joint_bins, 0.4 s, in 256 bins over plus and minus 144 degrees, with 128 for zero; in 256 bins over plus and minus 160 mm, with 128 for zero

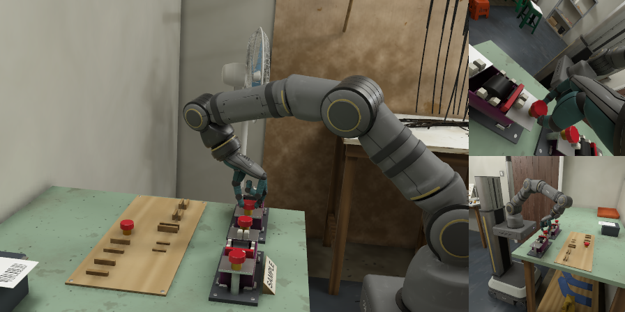R joints 12 41 -18 68 -1 107 159, 412 -192 85, 0 -1 -100, -99 14 0, 9, tips 6 25 103, 14 55 104, 5 38 52. Torso joints 436. Base. Camera 387 771 485, 6 -95 -30, -99 -8 6

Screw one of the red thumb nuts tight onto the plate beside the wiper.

128 128 128 128 128 128 129 0 129 128 128 127 128 128 128 128 128 128 128 128 128
